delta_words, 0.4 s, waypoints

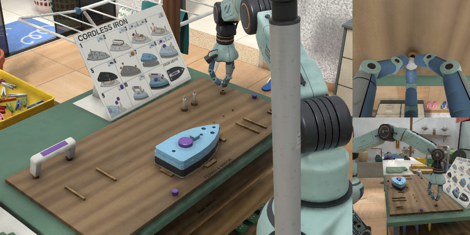R 163 847 1702, 0 100 0, -31 0 95, 12, tips 0 -13 146, 12 7 146, -13 7 146. Base. Camera 912, 0 50 86, 100 0 0

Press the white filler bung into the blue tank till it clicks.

R left 13 up 40 near 82 tipaway 0 close 12t500516491i480488487m520488487
